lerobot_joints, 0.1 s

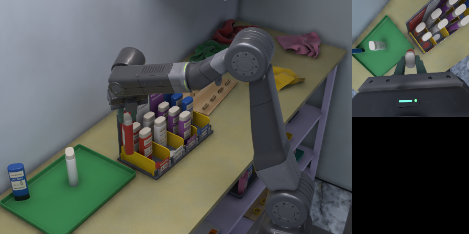R joints -14 26 79 -13 66 55, 591 24 259, 21 -16 -97, -60 -80 0, 26. Torso joints 433. Base. Camera -276 1054 1212, 45 -68 -58, -83 -56 0
{"j1.pos": -14.4, "j2.pos": 25.9, "j3.pos": 78.9, "j4.pos": -12.8, "j5.pos": 65.9, "j6.pos": 55.4, "grip.pos": 24, "t1.pos": 433.2, "forward.pos": 0.0, "left.pos": 0.0, "turn_left.pos": 0.0}

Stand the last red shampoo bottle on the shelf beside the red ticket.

{"j1.pos": -13.3, "j2.pos": 24.7, "j3.pos": 81.4, "j4.pos": -14.3, "j5.pos": 67.1, "j6.pos": 64.2, "grip.pos": 20, "t1.pos": 433.3, "forward.pos": 0.0, "left.pos": 0.0, "turn_left.pos": 0.0}
